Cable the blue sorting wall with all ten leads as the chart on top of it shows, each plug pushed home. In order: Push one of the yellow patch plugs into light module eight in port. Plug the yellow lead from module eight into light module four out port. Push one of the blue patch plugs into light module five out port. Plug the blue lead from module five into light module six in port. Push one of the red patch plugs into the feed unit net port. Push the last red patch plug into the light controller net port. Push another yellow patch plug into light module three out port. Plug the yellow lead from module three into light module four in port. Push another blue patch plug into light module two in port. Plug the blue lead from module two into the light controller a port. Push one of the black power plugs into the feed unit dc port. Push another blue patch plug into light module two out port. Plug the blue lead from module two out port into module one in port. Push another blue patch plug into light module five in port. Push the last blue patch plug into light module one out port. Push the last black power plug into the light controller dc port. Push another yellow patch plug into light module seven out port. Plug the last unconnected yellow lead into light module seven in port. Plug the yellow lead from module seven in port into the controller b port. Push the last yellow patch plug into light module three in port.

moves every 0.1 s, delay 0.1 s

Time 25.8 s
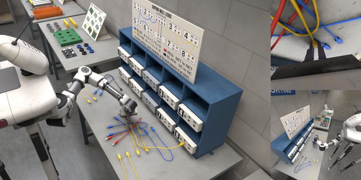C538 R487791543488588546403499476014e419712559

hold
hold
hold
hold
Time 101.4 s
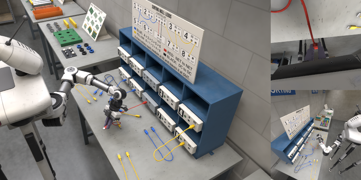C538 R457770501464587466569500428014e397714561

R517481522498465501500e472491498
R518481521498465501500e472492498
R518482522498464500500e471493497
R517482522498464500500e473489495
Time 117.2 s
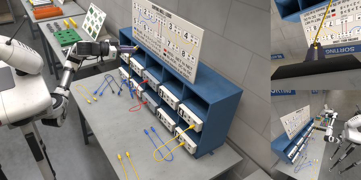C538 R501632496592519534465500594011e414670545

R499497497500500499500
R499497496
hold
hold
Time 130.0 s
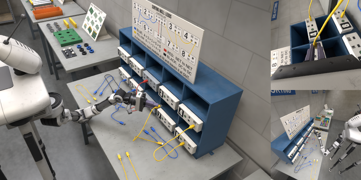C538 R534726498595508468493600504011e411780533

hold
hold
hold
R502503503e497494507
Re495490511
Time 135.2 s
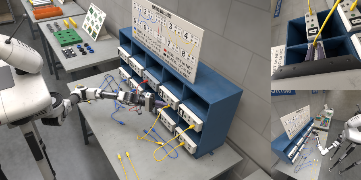C538 R549727501595500468500600500011e411747554

R506500503
R507500504
R509501505
R510501506500499500500
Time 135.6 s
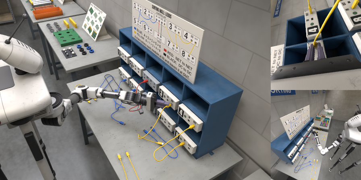C538 R551727502595500467500600500011e413745555

R511501505500498500500
R512501506
R513501506
R511501506500498500500
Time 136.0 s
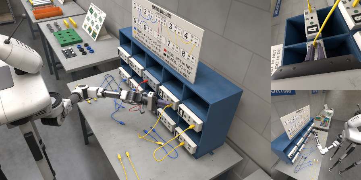C538 R552727503595500468500600500011e414745554

hold
R510501505
R507501503
R503501502500499500500
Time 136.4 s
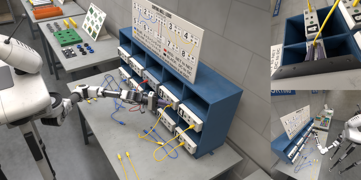C538 R553727503595500467500600499011e414744555

R499501500
R497501499
R496501499500500500500
hold
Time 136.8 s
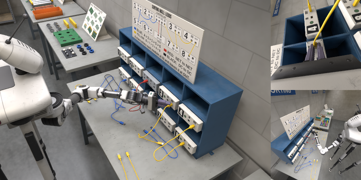C538 R553727503595500468500600499011e414745554

hold
R499499500500500500500
hold
hold
hold
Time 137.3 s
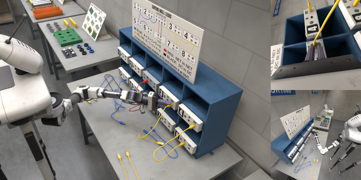C538 R553727503595500468500600500011e414745554

R500500500
hold
hold
hold
R500500500500500500517
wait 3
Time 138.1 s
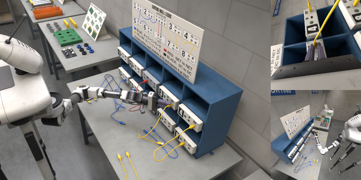C538 R553727503595500468500600500017e414745554

hold
Re500505498
Re501514495
Re502522491
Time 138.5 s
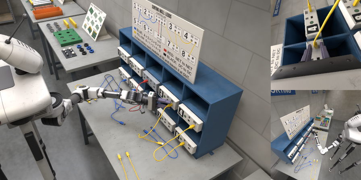C538 R553727503595500468500600500028e414746554

Re503529487
Re505533483
Re507536479
Re508537476
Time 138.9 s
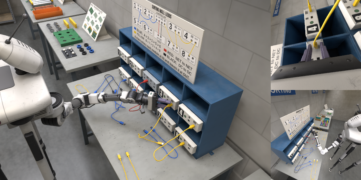C538 R553727502595500468500600500028e416756549

Re509537473
Re511536470
Re512534467
R500501500e513531465
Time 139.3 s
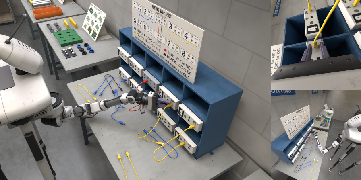C538 R553727503595499467500600500028e419771539

Re514528465
R498501501500500500504e513525466
R501501502
hold
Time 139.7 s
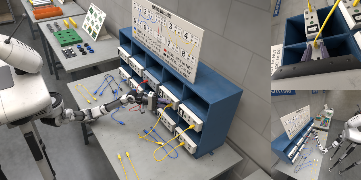C538 R552726502595499468501600500028e422777532

hold
hold
hold
R500499500e498495505
Re493484517
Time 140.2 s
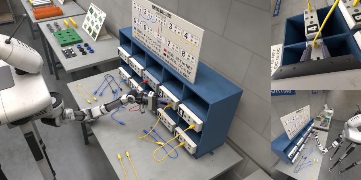C538 R553726503595499467500600500032e422777532

Re489473528
Re488467531
R500500500e489464530
Re491463527
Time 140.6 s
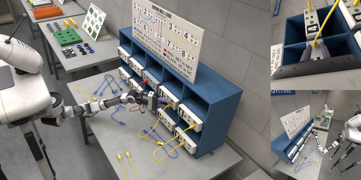C538 R553726503595499468501600500032e419768541

Re492464523
Re495465519
Re495466517
hold
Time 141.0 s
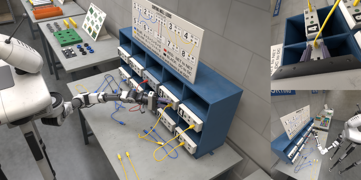C538 R553726503595500468500600500032e415754550

hold
hold
R491499503e491495504
R482498506
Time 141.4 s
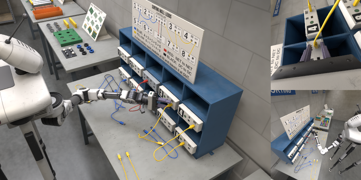C538 R553727503595500468500600500032e415749553

R473495504
R469492497
R465489491
R465488489
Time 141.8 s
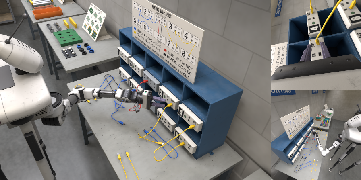C538 R543725504595500468500600500032e406749555

R472490490e480503501
R481493493e487499501
R490496496
R495498498
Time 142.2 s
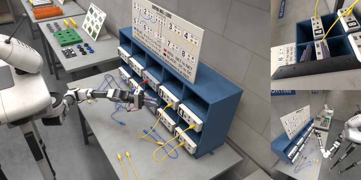C538 R532721500595500468500600500032e398751554

hold
R499500499
hold
hold
hold
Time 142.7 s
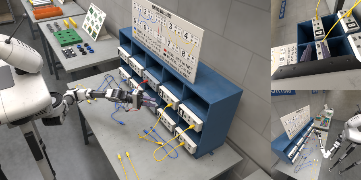C538 R530720499595500468500600500032e397751554

R501501500501500500500
R502504498504500501500
R504511496509501503500e505493503
R507520493514502506500e509489504
R509529490520503508500e513483505
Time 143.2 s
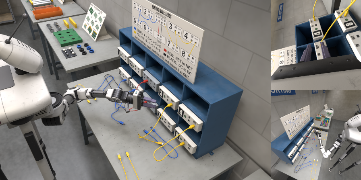C538 R531723498594505467498600508032e398750555

R509536488527505510500e517477506
R507542488532507511500e520474506
R505546488535510513500e522471506
R501548489538513514500e526466504
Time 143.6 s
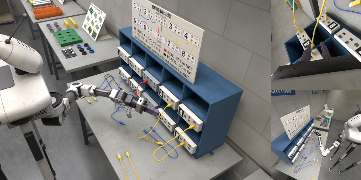C538 R534738494589530467487588545032e404742557

R497546492539517514500e527463502
R492543495539520514500e526465500
R489538498537521514500e524466499
R487533500535522514500e524467497
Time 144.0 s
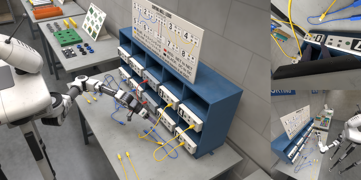C538 R533756491572563472490549586032e414728558

R487527503531522513500e523469495
R487520504526520512500e520474494
R488514504520517510500
R490509503515514508500
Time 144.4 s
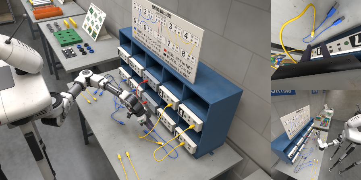C538 R527766492553583484512511599032e423717557

R493506503510509506500
R497503502505505503500
hold
R500500500
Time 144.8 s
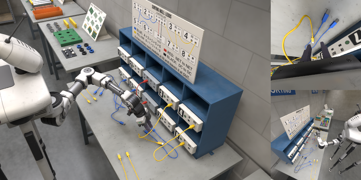C538 R525769493546588489524500597032e426711555

hold
hold
R506505496
R512510492
R520516487
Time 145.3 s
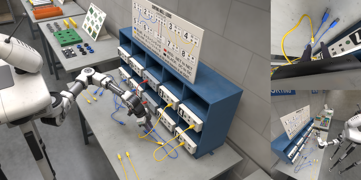C538 R526770492546588489524500597032e427712555

R524519485
R523523485
R520524489
R513520494e515508491
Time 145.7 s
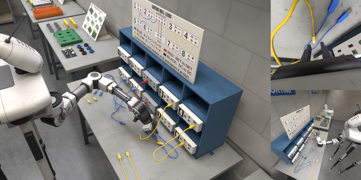C538 R535778487546588489524500597032e437717550

R507514497
R502507499
R501504500
hold
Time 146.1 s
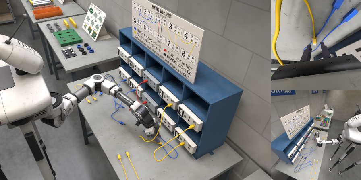C538 R538783485546588489524500597032e441720548

hold
R500500500
hold
hold
R500500500500499500493
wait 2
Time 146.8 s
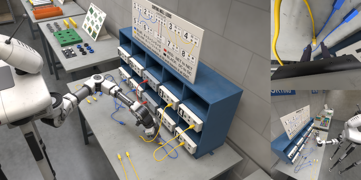C538 R538783486546588489523500597032e441720548

hold
hold
hold
R500501500502502500500
R501501499504503498500
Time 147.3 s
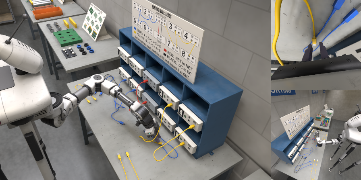C538 R538783485546588489523500597025e441720548

R501502499506505497500
R501502498506505496500
R501502498506505495500
R501502498506505495500
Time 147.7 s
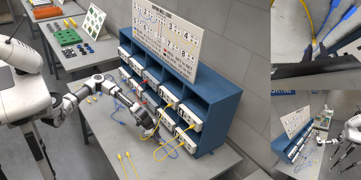C538 R539784485549587492528493596025e442719548

R501502499507506495500
R502502499506506495500
R502502499506505495500
R502503499506505494500
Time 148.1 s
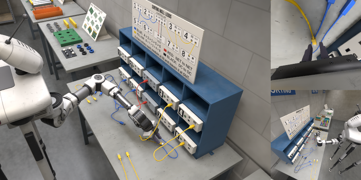C538 R539785485554584496535482592025e442719548

R501503499506505494500
R501502499505505494500e498500501
R501504499504504495500
R501507499503504496500
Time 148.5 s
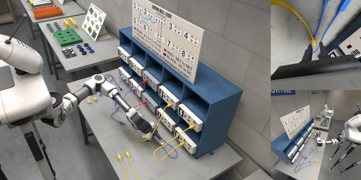C538 R540786484561579498539472588025e441720548

R500511499502503497500
R500511500
R500509500
R500504500
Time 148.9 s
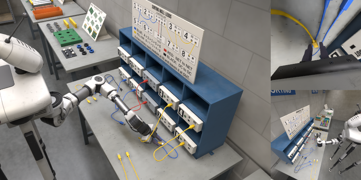C538 R540789484564577498541468585025e441722548

R500503500
hold
R500503500500500500476
hold
hold
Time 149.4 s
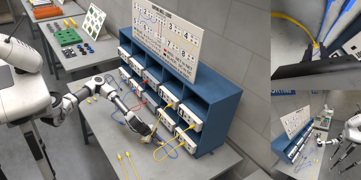C538 R540790484565576498541468585024e441723548

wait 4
R501501501
hold
hold
R501490501
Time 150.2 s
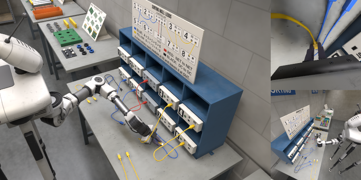C538 R540790484564577498541468585014e441723548

R501477500500499500500e502481500
R502462497500496501500
R504453493499492503500
R507444488497486505500e520467485
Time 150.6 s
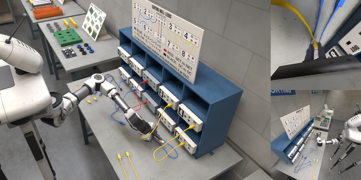C538 R540782484564577499540468586014e441717548

R510439483496481507500e528465477
R511436481495478508500e531464471
R511436480494477507500e529466469
R511435480493476506500e527466466
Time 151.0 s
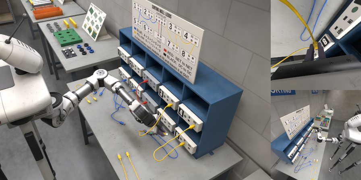C538 R544759478556582510520475595014e451704540

R511436480493476506500e525468464
R511438479492475505500e524471461
R512444478491474504500e521473460
R512459477489472503500
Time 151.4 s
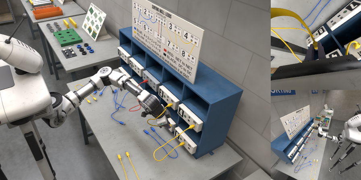C538 R548733470544588518489485598014e461691526

R513478478489472502500
R513502485492479501500
R514518495496487500500
R520518507498494500500
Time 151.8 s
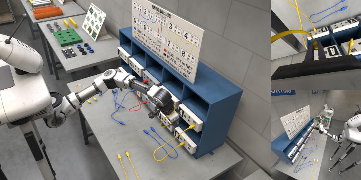C538 R553722461534592519455498589014e469687512

R526509514e507506491
R525502515e505502491
R519500511e504501492
R511500506
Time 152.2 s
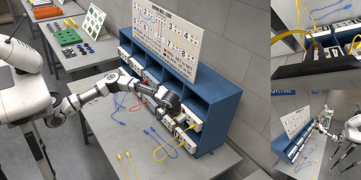C538 R562727465533592519450500587014e472690508

R506500503
hold
hold
R500500500
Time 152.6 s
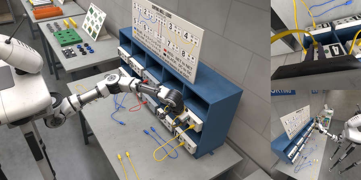C538 R565727467533592519450500587014e473691507

hold
hold
R502499502502501498500
R503498504503501496500
R504498504
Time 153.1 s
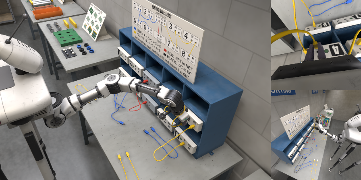C538 R566727467535591521451499587014e473691507

R505499504
R506500503500500499500
R507500503
R507500504
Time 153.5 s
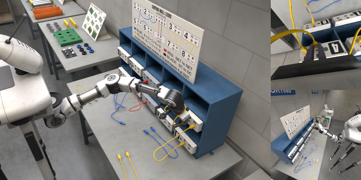C538 R568727469537590522451500587014e473691507

R507500504
R508501505
R509501505
R510501506501500499500
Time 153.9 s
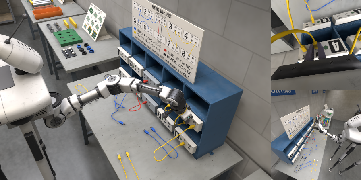C538 R570726470537590521451499587014e473691506

R510502506501500498500
R509502505
R510502506
hold
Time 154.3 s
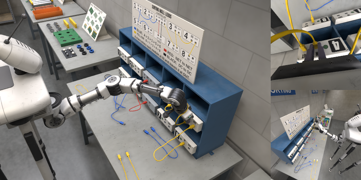C538 R571726470536591522451499587014e474692504

hold
R507502504
R503501502
R500501500500500498500e497496505
R497500499
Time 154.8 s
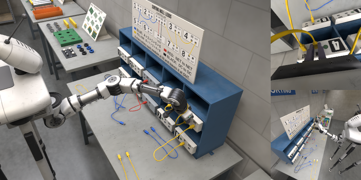C538 R571726470537590522451499587014e474692505

R497500499500500500500
hold
hold
R499499500500500500500
